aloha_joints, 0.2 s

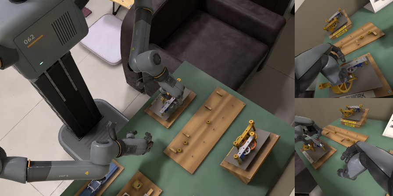R joints 30 46 -63 88 -91 29 -166, 440 20 63, -39 55 -74, 90 41 -16, 30, tips 17 23 123, 26 70 125, 6 70 125, -15 71 121. L joints 1 56 -48 124 -1 -68 78, 444 214 75, 0 -1 -100, -98 -21 1, 9, tips 17 -29 108, 25 -63 110, 6 -44 72, -13 -41 63. Torso joints 806. Base. Camera 793 -230 1158, -35 32 -88, 75 66 -7
[0.012, 0.981, -0.829, 2.172, -0.017, -1.181, 1.369, 0.09, 0.017, -0.029, 0.108, 0.025, -0.063, 0.110, 0.006, -0.044, 0.072, -0.013, -0.041, 0.063, 0.530, 0.800, -1.094, 1.543, -1.582, 0.510, -2.902, 0.31, 0.017, 0.023, 0.123, 0.026, 0.070, 0.125, 0.006, 0.070, 0.125, -0.015, 0.071, 0.121, 0.806, 0.000, 0.000, 0.000]

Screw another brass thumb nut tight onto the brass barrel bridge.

[0.012, 0.981, -0.829, 2.172, -0.017, -1.181, 1.369, 0.08, 0.017, -0.029, 0.107, 0.025, -0.063, 0.109, 0.006, -0.044, 0.074, -0.013, -0.041, 0.066, 0.530, 0.800, -1.094, 1.543, -1.583, 0.510, -2.902, 0.31, 0.017, 0.023, 0.123, 0.026, 0.069, 0.125, 0.006, 0.070, 0.125, -0.015, 0.070, 0.121, 0.806, 0.000, 0.000, 0.000]
